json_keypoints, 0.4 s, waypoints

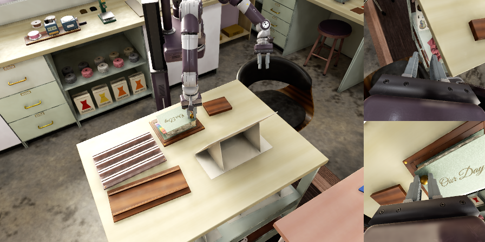R -25 -590 78, 0 0 -100, -100 -2 0, 20. L 435 -323 105, -11 -66 -74, -99 17 -1, 30. Base. Camera -157 -1487 1011, 6 68 -73, 99 -15 -6
{"right": {"points": [-25.5, -589.9, 198.3, -5.3, -589.3, 78.4, -45.0, -590.3, 78.2]}, "left": {"points": [447.8, -243.5, 193.8, 410.2, -318.5, 104.4, 459.8, -327.1, 105.0]}, "base": [0.0, 0.0, 0.000]}

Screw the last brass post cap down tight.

{"right": {"points": [-25.2, -590.2, 198.3, 1.9, -589.3, 78.4, -51.9, -590.4, 78.3]}, "left": {"points": [447.5, -243.5, 194.1, 410.0, -318.4, 104.6, 459.6, -327.0, 105.2]}, "base": [0.0, -0.2, 0.000]}
